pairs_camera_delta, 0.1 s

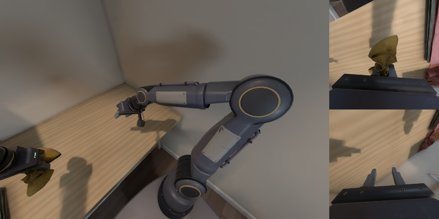R -213 29 550, -69 38 62, -66 4 -75, 45. L -429 206 383, -9 55 83, -91 30 -30, 14. Base. Head -40 45. Camera 723, 0 -71 -71

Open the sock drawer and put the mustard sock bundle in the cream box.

R: position x=+0 y=+0 z=+1 rotation rx=+0.0 ry=+0.1 rz=+0.0 | L: position x=+0 y=+0 z=+0 rotation rx=+0.0 ry=-0.2 rz=-0.2 grip=-7 | base forward=-7 left=+33 turn_left=+0.4
